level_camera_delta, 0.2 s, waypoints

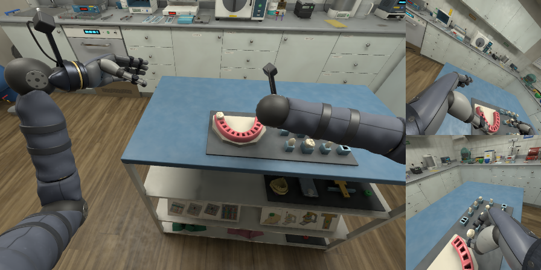R 237 387 472, -10 74 66, 99 0 15, 9, tips 15 30 124, 16 62 125, 6 45 62, -10 43 56, -22 41 51. L -159 234 454, 92 35 17, 20 -5 -98, 96, tips 15 12 123, 21 -106 124, 4 -106 125, -13 -107 122, -28 -104 102. Camera 523, 0 72 69, 100 0 0

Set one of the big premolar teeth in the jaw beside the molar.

R446499515500494501491t501510497i501489497m500500500r500500500l501500500 L500500500
